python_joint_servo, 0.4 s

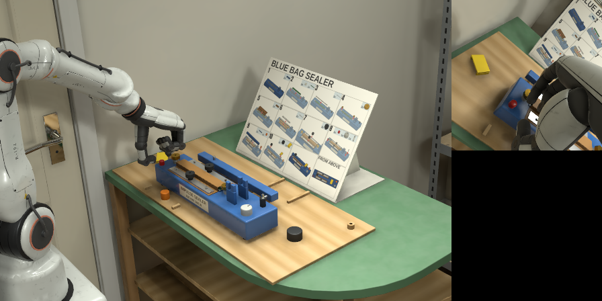R joints -27 -5 127 -39 28 39, 533 208 97, 2 0 -100, 99 11 2, 18, tips 24 39 154, 24 95 157, 9 62 106, -14 57 94, -30 55 85. Torso joints 457. Base. Camera -321 -1293 960, 52 73 -44, 80 -60 -5
arm.servo_j([-0.469, -0.080, 2.219, -0.678, 0.492, 0.677])
arm.gripper.move(0.018)
arm.move_thumb(0.024, 0.039, 0.154)
arm.move_index(0.024, 0.095, 0.157)
arm.move_middle(0.009, 0.062, 0.106)
arm.move_ring(-0.014, 0.057, 0.094)
arm.move_little(-0.030, 0.055, 0.085)
torso.move(0.457)
base.move(0.000, 0.000, 0.000)

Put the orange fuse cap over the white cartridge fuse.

arm.servo_j([-0.571, -0.052, 2.188, -1.005, 0.781, 1.162])
arm.move_ring(-0.014, 0.057, 0.093)
arm.move_little(-0.030, 0.055, 0.084)
